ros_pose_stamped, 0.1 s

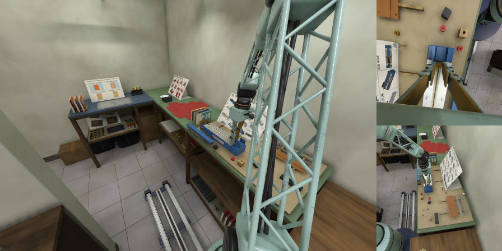R 474 -482 106, 0 0 -100, 0 100 0, 23. Base. Camera 56 162 648, 72 -45 -53, -53 -85 0
pose: {position: {x: 0.4739, y: -0.4820, z: 0.1062}, orientation: {x: 0.002, y: -1.000, z: 0.001, w: 0.001}}
gripper: {position: 0.0229}
base: {forward: 0.0000, left: 0.0000, turn_left: 0.000}

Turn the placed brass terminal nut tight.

pose: {position: {x: 0.4657, y: -0.4875, z: 0.1062}, orientation: {x: 0.000, y: -1.000, z: -0.001, w: 0.001}}
gripper: {position: 0.0219}
base: {forward: -0.0003, left: 0.0001, turn_left: 0.000}
